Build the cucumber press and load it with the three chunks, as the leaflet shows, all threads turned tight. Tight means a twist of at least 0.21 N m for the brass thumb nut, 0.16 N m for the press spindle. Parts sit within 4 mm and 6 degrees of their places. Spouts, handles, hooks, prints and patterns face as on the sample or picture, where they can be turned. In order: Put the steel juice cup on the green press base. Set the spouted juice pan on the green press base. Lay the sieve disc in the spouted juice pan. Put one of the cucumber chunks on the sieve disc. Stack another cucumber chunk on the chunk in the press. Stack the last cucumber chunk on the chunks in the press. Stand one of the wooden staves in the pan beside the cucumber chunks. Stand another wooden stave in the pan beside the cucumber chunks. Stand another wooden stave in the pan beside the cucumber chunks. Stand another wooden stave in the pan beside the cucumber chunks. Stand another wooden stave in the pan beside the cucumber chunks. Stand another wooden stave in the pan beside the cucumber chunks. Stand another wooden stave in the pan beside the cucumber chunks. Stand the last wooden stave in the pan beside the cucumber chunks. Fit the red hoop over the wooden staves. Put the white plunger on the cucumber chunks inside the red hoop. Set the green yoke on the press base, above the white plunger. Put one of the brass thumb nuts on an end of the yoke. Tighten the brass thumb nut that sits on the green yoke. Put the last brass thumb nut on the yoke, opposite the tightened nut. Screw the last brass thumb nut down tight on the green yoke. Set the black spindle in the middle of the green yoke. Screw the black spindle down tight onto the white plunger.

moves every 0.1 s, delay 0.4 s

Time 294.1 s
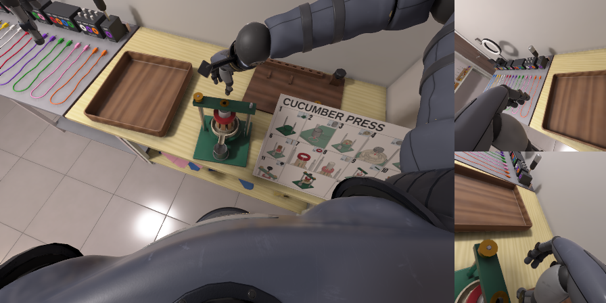C566 R498610352500600501446500584040t514519624i524574626m507574625r490541566l478540559e587534324 L409555341500600500545500411096t515512623i521394624m504394625r487393622l472396602e371538262 E488566

R538514509500482500500e526504485
R546517509500483500500e532516481
R551519509500485500500e534525478
R554520508500486500500e531527477
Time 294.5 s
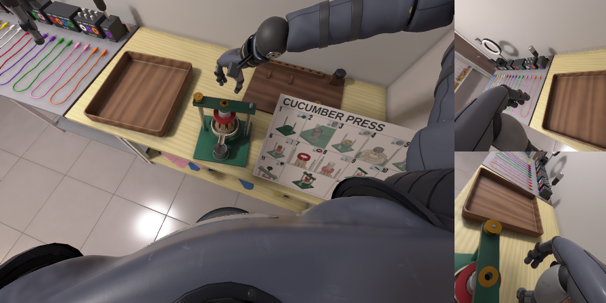C566 R504613355500600500424500565040t514519624i524574626m507574625r490541566l478540559e594533320 L409555341500600500545500411096t515512623i521394624m504394625r487393622l472396602e371538262 E488566

R554520508500486500500e526524478
R552520509500487500500e521521480
R552520509500488500500e515520483
R552520509500489500500e511517487
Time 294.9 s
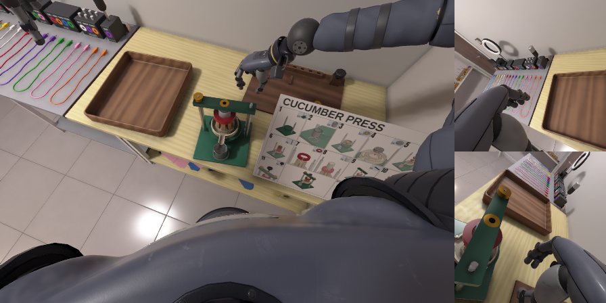C566 R522620358500600500411500545040t514519624i524574626m507574625r490541566l478540559e607539312 L409555341500600500545500411096t515512623i521394624m504394625r487393622l472396602e371538262 E488566

R553520509501490500500e507514491
R553521509501491500500e505513493
R553520509500491499500e501512497
R552520509500492499500e498512500
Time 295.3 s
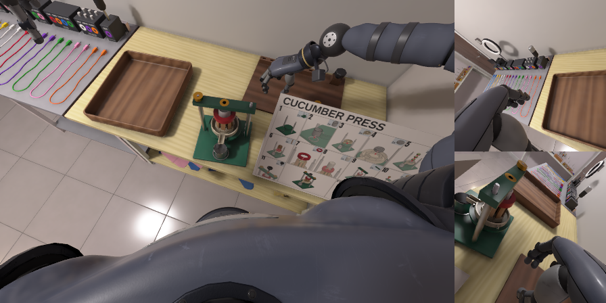C566 R548629363500600500404500526040t514519624i524574626m507574625r490541566l478540559e617550302 L409555341500600500545500411096t515512623i521394624m504394625r487393622l472396602e371538262 E488566

R552520509500492500500e494513504
R550522508500493500500e490516509
R545522508501494499500
R534520507501495499500
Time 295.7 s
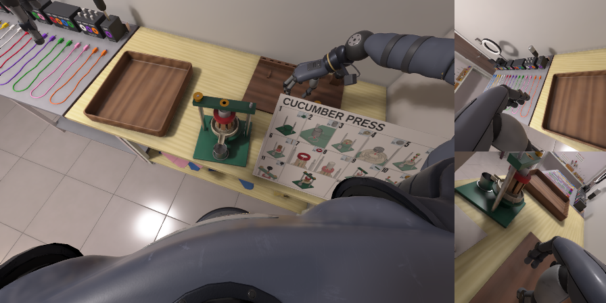C566 R570638366500600500401500514040t514519624i524574626m507574625r490541566l478540559e618555301 L409555341500600500545500411096t515512623i521394624m504394625r487393622l472396602e371538262 E488566

R520516504
R509511502
R503505501500499499500e496508502
R501501500
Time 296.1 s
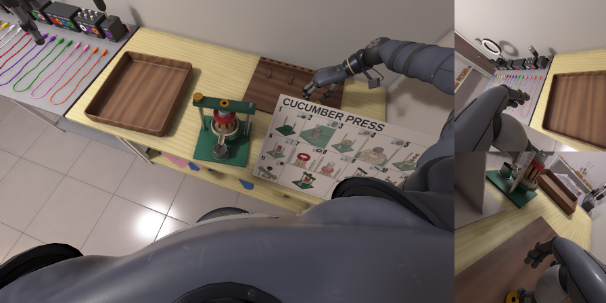C566 R590647370499600500400499504040t514519624i524574626m507574625r490541566l478540559e613562304 L409555341500600500545500411096t515512623i521394624m504394625r487393622l472396602e371538262 E488566

hold
hold
R501505501
R501509501
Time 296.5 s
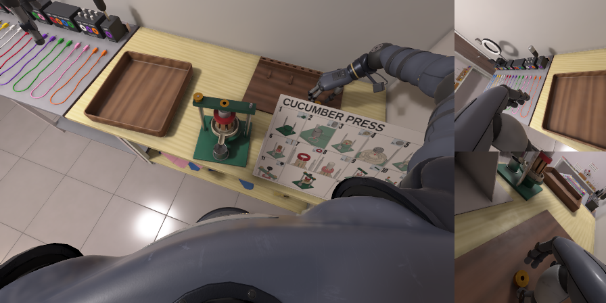C566 R594651371500600500400500502040t514519624i524574626m507574625r490541566l478540559e611566306 L409555341500600500545500411096t515512623i521394624m504394625r487393622l472396602e371538262 E488566

R500512500
R501511500
R500507499
R500502500
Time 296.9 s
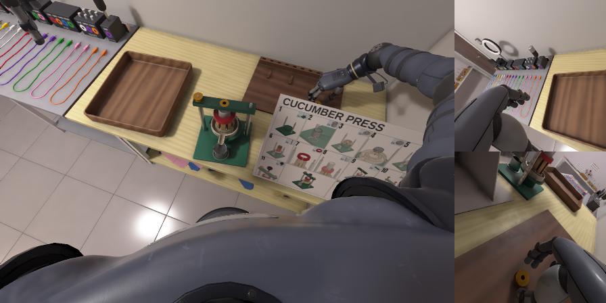C566 R594652371500600500400500502040t514519624i524574626m507574625r490541566l478540559e610567306 L409555341500600500545500411096t515512623i521394624m504394625r487393622l472396602e371538262 E488566

hold
Rt501504501i500494500m500495500
hold
Rt500505500i500493500m500495500
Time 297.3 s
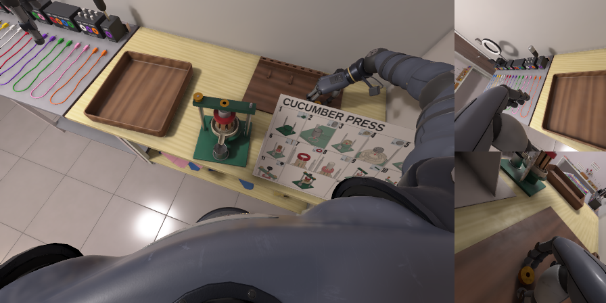C566 R594656371500600500400500502040t514519624i524574626m507574625r490541566l478540559e608569307 L409555341500600500545500411096t515512623i521394624m504394625r487393622l472396602e371538262 E488566

Rt500506500i500493500m500495500
Rt500506500i500493500m500495500
Rt500505500i500493500m500495500
Rt500500499i499498499m500495500
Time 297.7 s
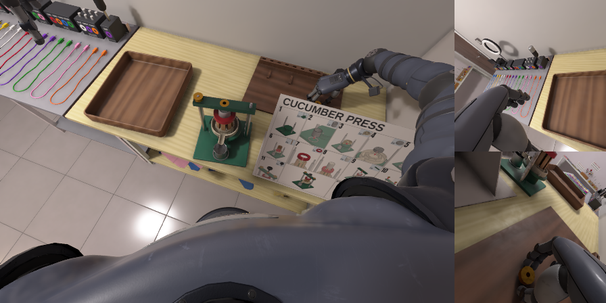C566 R594656371500600500400500502031t515523625i524568626m507570625r490541566l478540559e608570307 L409555341500600500545500411096t515512623i521394624m504394625r487393622l472396602e371538262 E488566

Ri499499499m500494500
Rt501508498i499494498m500498499
Rt501516497i499491498m499497498r500500498l501500498
Rt501518496i499491498r500500497
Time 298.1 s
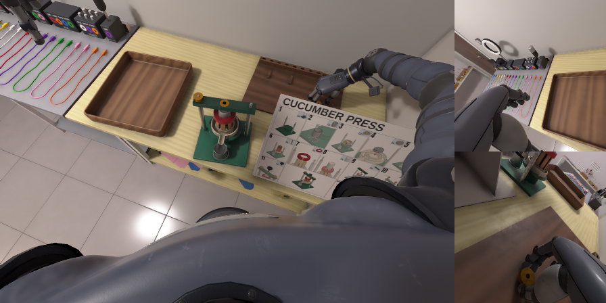C566 R594656371500600500400500502024t515525625i525563627m507565626r490541566l478540559e608569307 L409555341500600500545500411096t515512623i521394624m504394625r487393622l472396602e371538262 E488566

Rm500496498l501500497
Ri498490497m500495497r500500497
Rt503515497r500500497l500500498
Ri498489497l500500498
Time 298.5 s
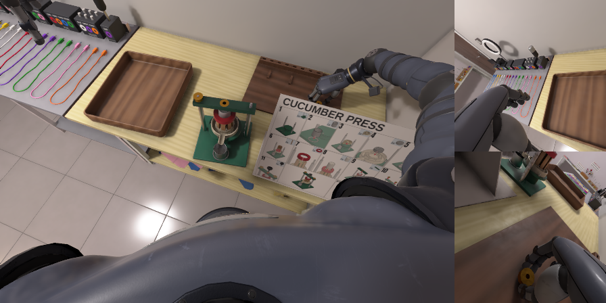C566 R594656371500600500400500502022t514526624i524563626m506563625r490541564l479540558e608569307 L409555341500600500545500411096t515512623i521394624m504394625r487393622l472396602e371538262 E488566

R500499499t503516496r500500497l500500498
R500494499t503517496l500501498
R498486500m500495498r500501497l500501498
R490475499500497500500l500501498
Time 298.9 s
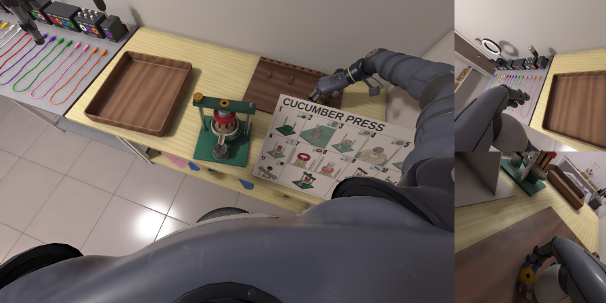C566 R594656371500600500400500502021t514527624i524563626m506563625r490540561l479540555e608569307 L409555341500600500545500411096t515512623i521394624m504394625r487393622l472396602e371538262 E488566

R481468496500493500500t503518495i498488496m500494498
R469467494500488500500t503519495i498487496r499501499l500501499
R459469492500485501500m500493498l500501499
R453474491500483501500r500501499
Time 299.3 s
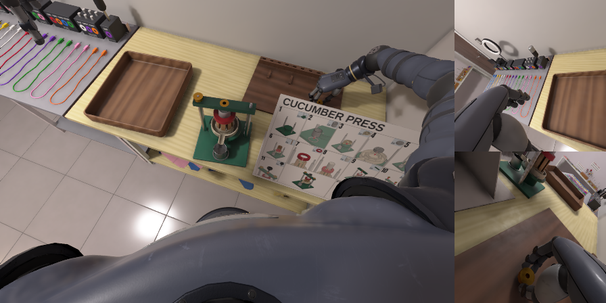C566 R594652371500600500400500501021t514527625i524563626m506563624r490541558l479541553e610568306 L409555341500600500545500411096t515512623i521394624m504394625r487393622l472396602e371538262 E488566

R452478491500482500500r500501499
R450479490499481500500
R450479490499481500500
R450479490500481500500e482494518
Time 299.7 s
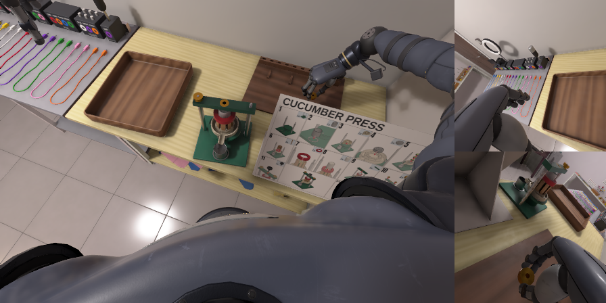C566 R580638368500600501401500483021t514527625i525562626m506563625r490542556l478542551e613560305 L409555341500600500545500411096t515512623i521394624m504394625r487393622l472396602e371538262 E488566

R450480490500481500500t504520494e480491518
R450479490500481500500
R450479490499481500500
R450479491500482501500
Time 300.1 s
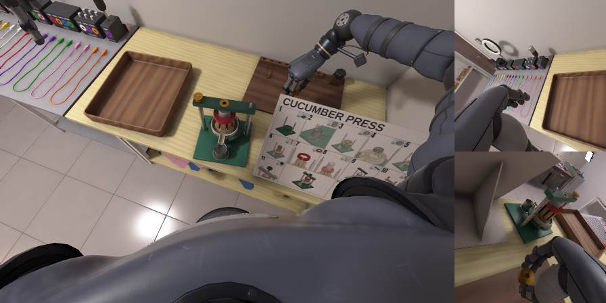C566 R556629363500600500412500453021t514527625i525562626m507563625r490543556l478542551e608557311 L409555341500600500545500411096t515512623i521394624m504394625r487393622l472396602e371538262 E488566

R451480490500482501500e468492520
R453479489500481500500
R456479487500481500500
R464479483500481500500
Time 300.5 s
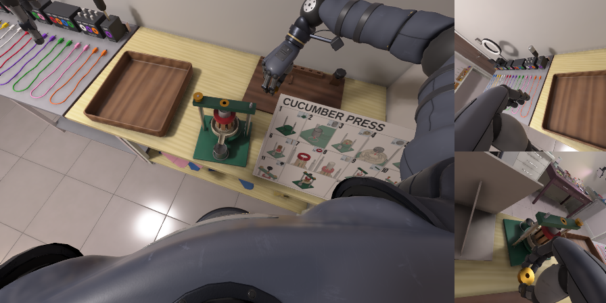C566 R537621360500600500426500433021t514527625i525563626m507563625r490543556l478542551e600555317 L409555341500600500545500411096t515512623i521394624m504394625r487393622l472396602e371538262 E488566

R474480479500482500500
R490480472499482500500
R503481466499482500500e508489497
R511485465500484500500e514490495
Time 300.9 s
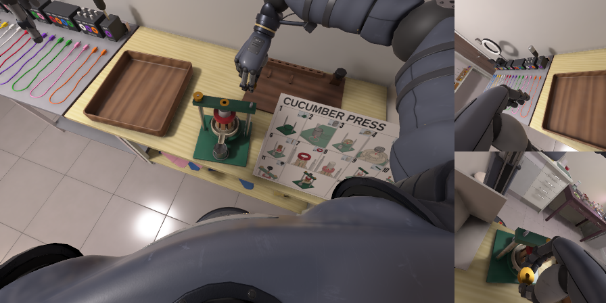C566 R518612355500600501447500415021t514527625i525563626m507563625r490543556l478542551e586551325 L409554341500600500545500411096t515512623i521394624m504394625r487393622l472396602e371538262 E488566

R513491469500487500500e516492494
R510500479499492500500
R505505489499496500500
R502505496499498500500
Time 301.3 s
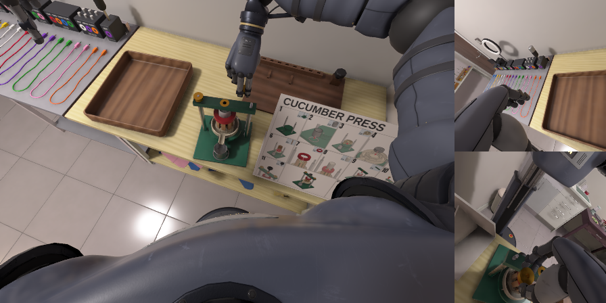C566 R515604341500600501473501404021t514527625i525563626m507563625r490543556l478542551e584548326 L409555341500600500545500411096t515512623i521394624m504394625r487393622l472396602e371538262 E488566

R501502499
hold
hold
R500501499
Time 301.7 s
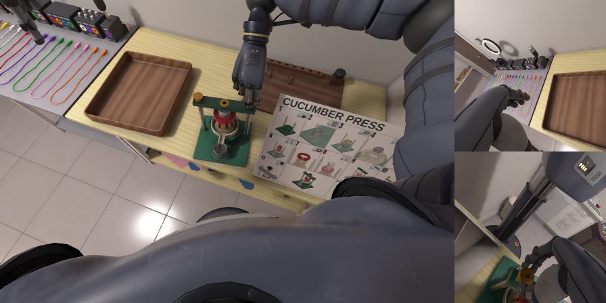C566 R518604334500600500482500402021t514527625i525563627m507563625r490543556l478542551e587547324 L409555341500600500545500411096t515512623i521394624m504394625r487393622l472396602e371538262 E488566

R500503499
R500504500
R500504500t504519494i497486495
R500504500
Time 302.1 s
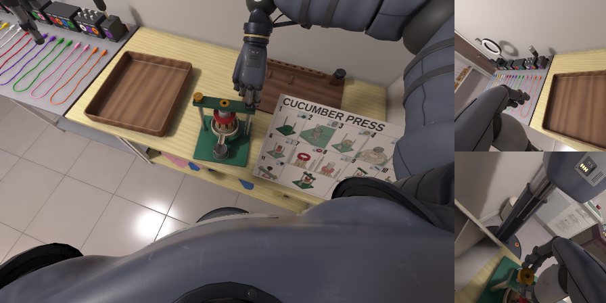C566 R518604334500600500482500402021t514527625i525563627m507563625r490543556l478542551e587547325 L409555341500600500545500411096t515512623i521394624m504394625r487393622l472396602e371538262 E488566

R500503499
R500502499
hold
R500500500
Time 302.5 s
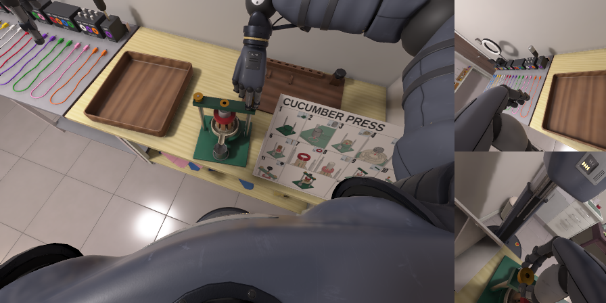C566 R518606334500600500482500402021t515527625i525562626m507562625r490543556l478542551e587548324 L409555341500600500545500411096t515512623i521394624m504394625r487393622l472396602e371538262 E488566

hold
hold
R500502500
R500504500
R500505500
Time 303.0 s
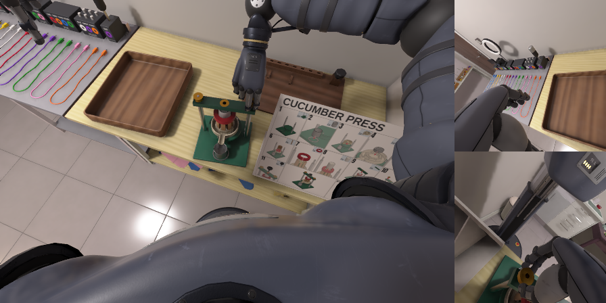C566 R518607334500600500482500402021t515526624i525562626m507562625r490543556l478542551e587549324 L409555341500600500545500411096t515512623i521394624m504394625r487393622l472396602e371538262 E488566

R500505500
hold
hold
hold
R500501500501523500500t504523493
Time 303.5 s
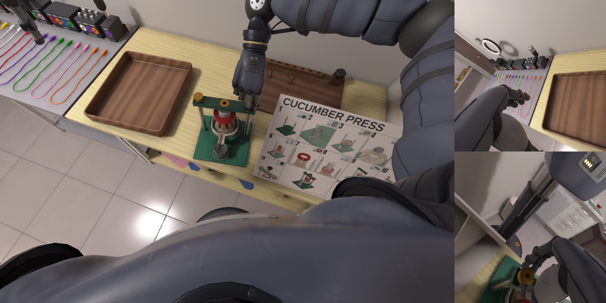C566 R518608334500600500482500402021t515526624i525562626m507562625r490543556l478542551e587549325 L409555341500600500545500411096t515512623i521394624m504394625r487393622l472396602e371538262 E488566

R500501500501546500500t504524493i497486495m499493497e536498482
R501501500500556500500t504525493
R501501500500556501500i497485495
R500501501500556501500t506524493e540495471
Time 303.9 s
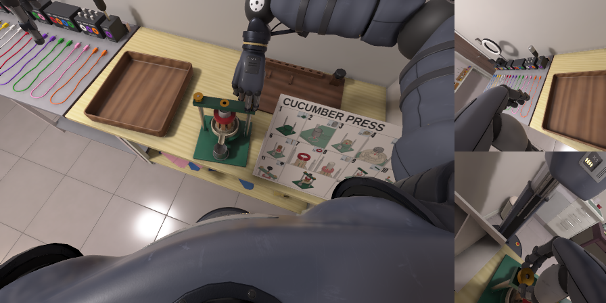C566 R518609334500600500471500404021t515526624i525562626m507562625r490543556l478542551e590550323 L409555341500600500545500411096t515512623i521394624m504394625r487393622l472396602e371538262 E488566

R500501501500554501500
R500501500500548500500e524486478 L500500500e500499500
R501502500500542500500 Le501501502
R501502500500538500500
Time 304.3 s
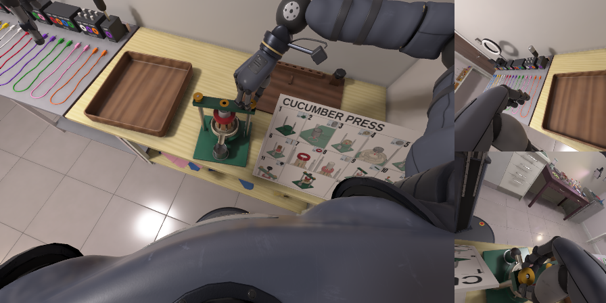C566 R518609335501600500411501455020t513527625i525562626m506562625r490543556l478542551e606548313 L409555341500600500545500411096t515512623i521394624m504394625r487393622l472396602e371538262 E488566

R501501499500536501500e508492491
R500502499500535501500
R500502499500534500500
R500502499500536500500
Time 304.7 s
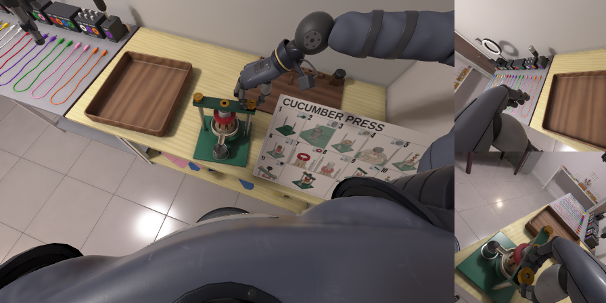C566 R518609335501600500401501510020t514527625i526562626m506562625r490543556l478542551e613544307 L409555341500600500545500411096t515512623i521394624m504394625r487393622l472396602e371538263 E488566

R500502499500540500500
R500501499500544500500e483507518
R500502500500549500500i496484494
R500502500500554500500e459507534
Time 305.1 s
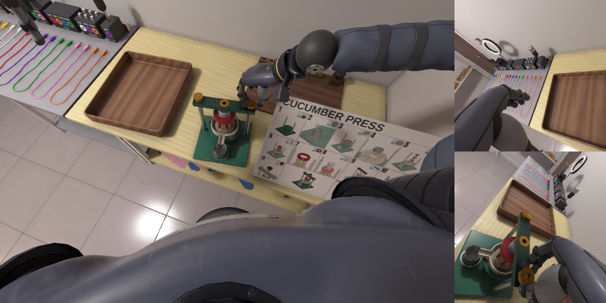C566 R518609335500600500418500557020t514527625i525562626m506562625r490543556l478542551e615543305 L409555341500600500545500411096t515512623i521394624m504394625r487393622l472396602e371539263 E488566

R500501500500557500500
R500501500500555499500e445511532
R500501499500536499500
R500501499501515499500
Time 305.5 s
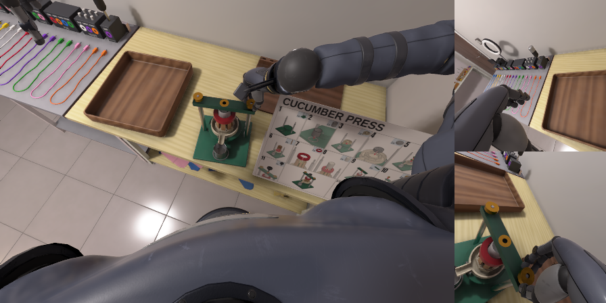C566 R518609335499600500480500598020t514527625i525562626m506562625r490543556l478542551e604547315 L409555341500600500545501411096t515512623i521394624m504394625r487393622l472396602e371539263 E488566

hold
Rt507524492i496484494
Rt506519495i497487496m500494498
R500501500499499500500t502508498i499495498m500498499
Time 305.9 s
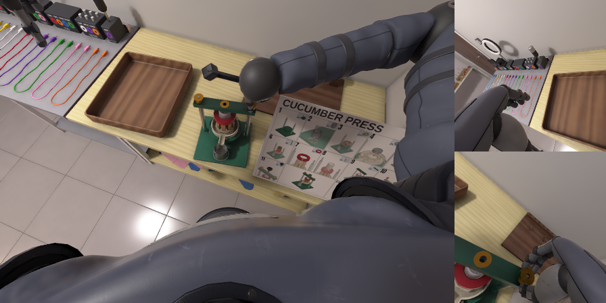C566 R519610335500600501532500595020t514527625i525562626m506562625r490543556l478542551e590551323 L409556341500600500545500411096t515512623i521394624m504394625r487393622l472396602e371539262 E488566

R500501500499498500500t499499500i501500500m500501500
R500501500500498500500t499498500i500502500m500502500
R499501500500495500500t499497500i500503500m500503500
R499501500500478500500t500496500i500503500m500504500
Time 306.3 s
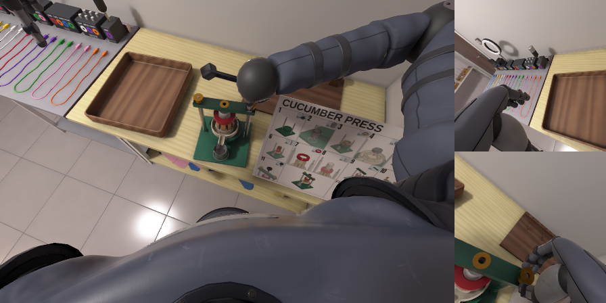C566 R518610335500600501532499595020t515527625i525563626m506562625r490543556l478542551e589551324 L409556341500600500545500411096t515512623i521394624m504394625r487393622l472396602e371539262 E488566

R499500500500457500500t500495500i499508499m500507500r500498503l500499501
R501499499500446500500t501499500i499506499r500498506l501498505e550487468
R501499499500443500500i499503499r500498506l500498504
R500499499500448501500m501501500r500500503l501499506e537487469 Le500500500
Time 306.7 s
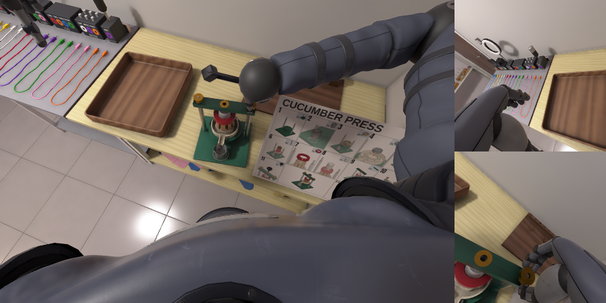C566 R518611335500600500518500598028t514523625i525566626m506566625r490543556l478542551e593550322 L409556341500600500545500411096t515512623i521394624m504394625r487393622l472396602e371539262 E488566

R499499500500453501500r500500502
R499499500500457501500r500500502l501499503e514485485
R500499500500462501500r500500502l500500502
R500499500500465501500r500500502l500500501
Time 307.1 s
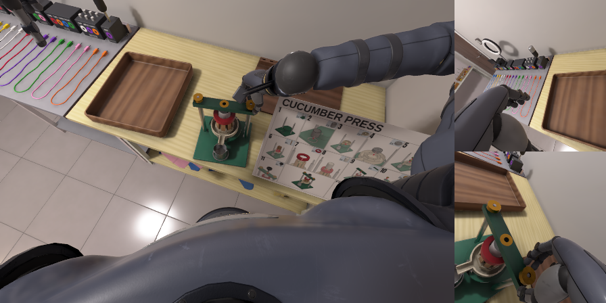C566 R518611335501600499451501587035t514522625i524571625m506571625r490540562l478540555e607547312 L409556341500600501545501411096t515512623i521394624m504394625r487393622l472396602e370539263 E488566

R500499500500467501500r500500502
R500499501500466500500
R500499500500465500500e494515507
R499499499500464501500e493525509
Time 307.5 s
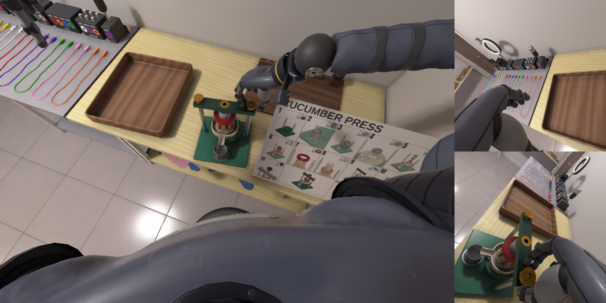C566 R518611334501600500408501539034t515522625i524571625m507571625r490540564l479539559e614541305 L409556341500600500545500411096t515512623i521394624m504394625r487393622l472396602e371539262 E488566

R500500499500458501500
R501500499500450500500
R500500499500445500500
R499500500500443500500t500502499
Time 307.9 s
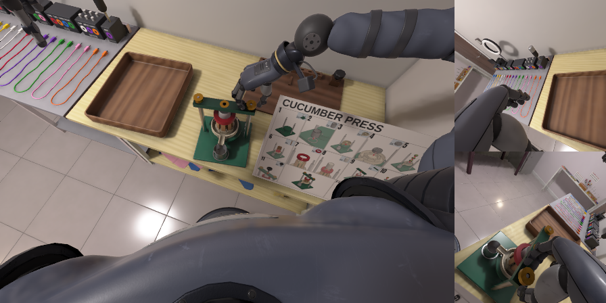C566 R518610335500600500401500490034t515522625i524571625m507571625r490540566l479539559e612545308 L409556341500600500545500411096t515512623i521394624m504394625r487393622l472396602e371539262 E488566

R500500500500442500500t500506499i500492500m500491500e456503527
R501500500500443499500t500511500i500489500m500489500
R501500500500458499500t501505500i499500500m500500499
R500500499501480499500t501511497i499501499m499501498r500500497l500500498
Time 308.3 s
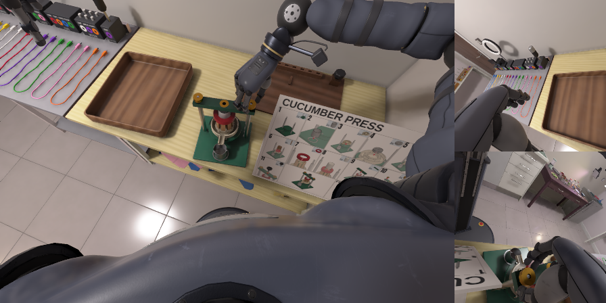C566 R518610334500600500435500424034t515523624i524571625m507571625r490540566l479539559e599550318 L409556341500600500545500411096t515512623i521394624m504394625r487393622l472396602e371539262 E488566

R501500499501496499500t501518494i498497498m499497497l501500497
Rt501519494i499494498r500500497
R501500498500502500500t502520494i499491498m500492498r500500497l501501497
R500500498500503500500
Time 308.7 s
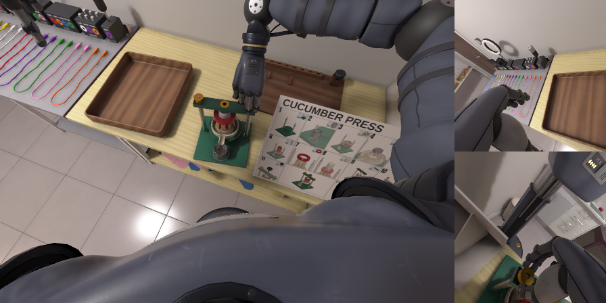C566 R518610334500600500488499401025t516526625i524566625m507566625r490540566l479539559e587551325 L409556341500600500545500411096t515512623i521394624m504394625r487393622l472396602e371539262 E488566

R500500498500517500500r500500497l500500498e512497495
R500500498501538499500t502521494m500494498r500501497l500500498
R500500498501552500500i499493498l500500498
R500500498500557500500r500501498l500501498e544496474
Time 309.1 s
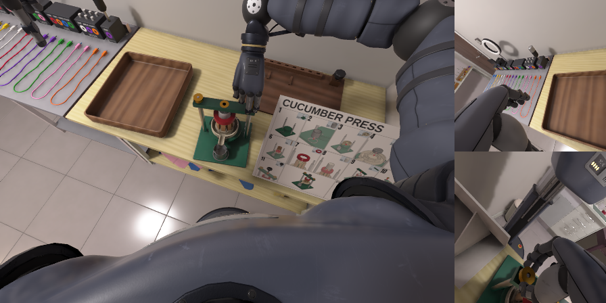C566 R518610334500600500488500401022t515528624i523565625m506565624r490540561l479540555e586551325 L409556341500600500545500411096t515512623i521394624m504394625r487393622l472396602e371539262 E488566

R500500498500558500500
R499500499500557500500t504520494r499501498l500501498
R499500499500552501500e530489475
R499500499501545501500
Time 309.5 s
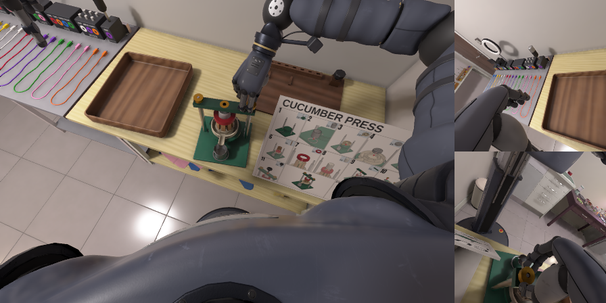C566 R518610335500600500430500429021t514529624i523565625m506564624r490541558l479540553e600550317 L409556341500600500545500411096t515512623i521394624m504394625r487393622l472396602e370539262 E488566

R499500499501540501500
R498500499500537501500e510490490
R498500499500535501500t505520494i499492498m500493498r500501500
R499500499500534500500
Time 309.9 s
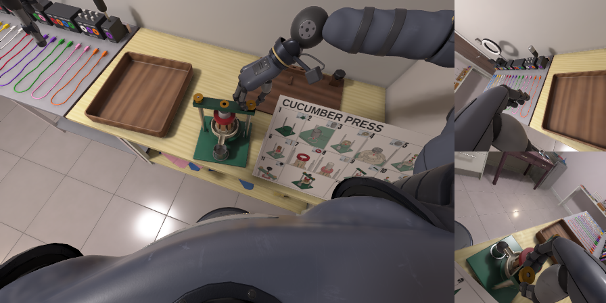C566 R518610335501600500401501488021t514529624i523565625m506565624r490542556l478541551e611547309 L409556341500600500545500411096t515512623i521394624m504394625r487393622l472396602e370539263 E488566

R498500499500535500500
R498500500500538500500e493505508
R498500500501542501500
R498500500501547501500
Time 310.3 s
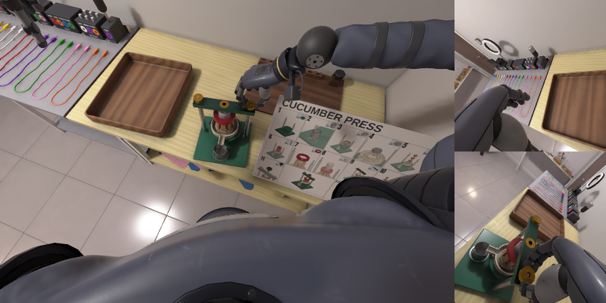C566 R518610335501600500411501545021t515529624i523566625m506565624r490542556l478541551e615544305 L409556341500600500545500411096t515512623i521394624m504394625r487393622l472396602e370539262 E488566

R499500501500552501500e464507530
R499500501500556500500
R499500502501557499500
R499500501501547499500
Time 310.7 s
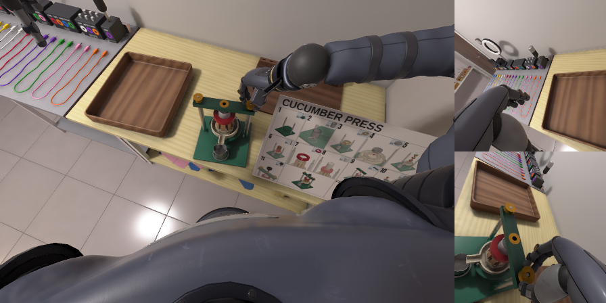C566 R518610335500600500444500583021t515529624i523566625m506565624r490543556l478541551e612545308 L409556341500600500545500411096t515512623i521394624m504394625r487393622l472396602e370539263 E488566

R499500501501526500500
hold
hold
hold
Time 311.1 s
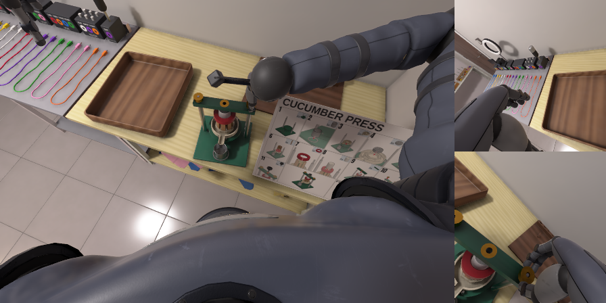C566 R518610335500600500519500598021t516529624i523566625m506564624r490543556l478541551e596549321 L409555341500600501545501411096t515512623i521394624m504394625r487393622l472396602e371539263 E488566

R500500502500499500500t502511497i499495499m500496499
R500500502500498500500t500501500i500499500m500499500
R500500502500498500500t500499500i500501500m500501500
R500500501500494500500t500498500i500503500m500503500e504494498
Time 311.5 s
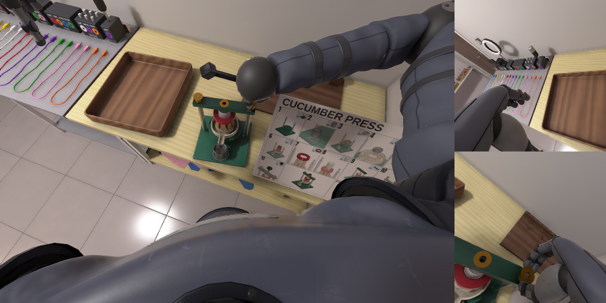C566 R518610335500600500532500595021t516529624i523566625m506564624r490543556l478541551e589552324 L409555341500600501545501411096t515512623i521394624m504394625r487393622l472396602e371539263 E488566

R499500501500475500500t500498500i500504500m500504500
R499500500500455500500t500498500m500504500
R501500498500445500500i500501500m500502500e551489467
R501499498500444501500t500499499
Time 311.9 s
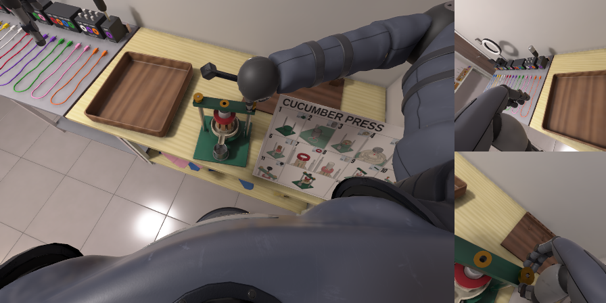C566 R518610335500600500528500596026t515526625i523567625m506566624r490543556l478541551e590551323 L409556341500600500545500411096t515512623i521394624m504394625r487393622l472396602e371539262 E488566

R500499499500448501500e536487469 Le500500500
R500500500500453501500t500499500m500501500r500500503l500500502
R499499500500458501500i500501500r500499504l500499503e514486485
R499499499500462501500r500497504l501498506
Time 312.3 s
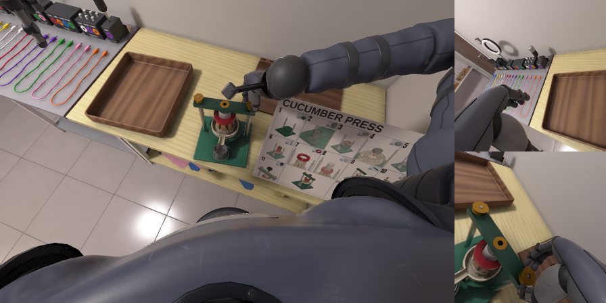C566 R518611335501600500467501594031t515524625i524570625m506569624r490543556l478541551e603548315 L409556341500600500545500411096t515512623i521394624m504394625r487393622l472396602e371539262 E488566

R500499500500465501500m500501501r500498505l500499504
R501500500500466501500r500499505l500500503
R500500500500466500500r500501503l500500502
R499500500500465500500r500500502e494514508
